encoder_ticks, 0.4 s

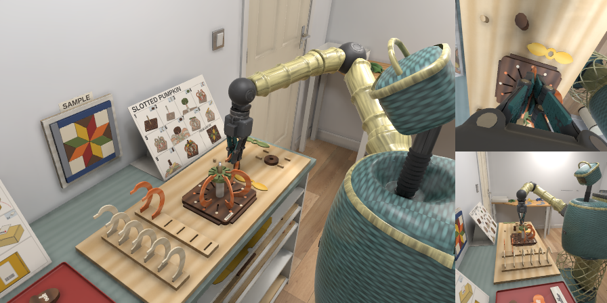R joints 126 46 71 123 -62 -77 -19, 574 -100 147, 0 13 -99, -100 0 0, 3. Torso joints 462. Camera 37 721 803, 48 -69 -54, -82 -58 2
3484,2572,2860,3443,1339,1168,1830,3,462

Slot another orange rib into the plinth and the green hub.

3480,2574,2852,3452,1329,1178,1833,0,462
